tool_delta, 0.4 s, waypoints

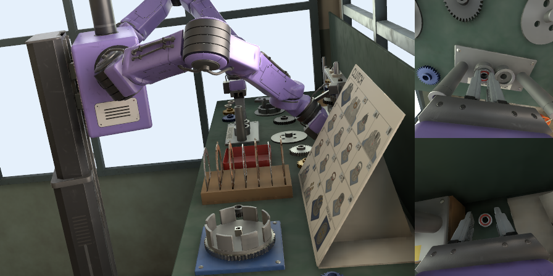R 303 474 1288, 70 71 -6, -8 0 -100, 48. L 50 465 1649, 0 100 0, -8 0 -100, 18. Base. Camera 1341, -4 30 95, 99 13 0

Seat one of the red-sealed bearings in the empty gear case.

R494500510 L500500509500500500500 B500500500
